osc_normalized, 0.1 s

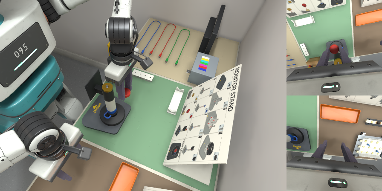R 380 -200 177, 0 0 -100, -8 -100 0, 62. L 435 82 232, 1 0 -100, -11 -99 0, 38. Base. Camera 607 -271 770, -16 55 -82, 94 33 4

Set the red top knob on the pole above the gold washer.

[0.000, 0.000, 0.000, 0.000, 0.000, 0.000, 0.04, -0.068, -0.004, 0.100, -0.005, 0.001, 0.084, 0.56, 0.000, 0.000, 0.000]
